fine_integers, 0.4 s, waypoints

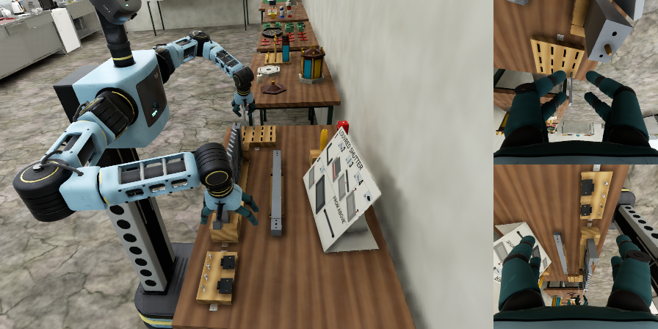R 398 -364 340, 0 31 -95, -100 1 0, 112, tips 19 -66 131, 19 66 131, -19 66 131, -19 -66 131. L 361 389 262, -10 42 -90, -98 -22 1, 27, tips 19 22 131, 19 -21 131, -19 -22 131, -19 22 131. Base. Camera 528 -900 892, -11 80 -59, 99 8 -8
39779,-36360,34032,-20353,20620,3274,11170,1859,-6587,13115,1857,6571,13121,-1857,6570,13121,-1857,-6570,13121,36146,38934,26244,-22038,17640,5057,2703,1850,2177,13107,1857,-2147,13115,-1857,-2196,13061,-1857,2182,13074,0,0,0

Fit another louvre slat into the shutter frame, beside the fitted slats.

39788,-36346,34039,-20363,20630,3262,11170,1859,-6583,13117,1857,6567,13123,-1857,6567,13123,-1857,-6567,13123,37791,55691,25846,-20098,19274,4708,2711,1850,2181,13108,1857,-2198,13103,-1857,-2203,13055,-1857,2276,13080,-10,5,-1
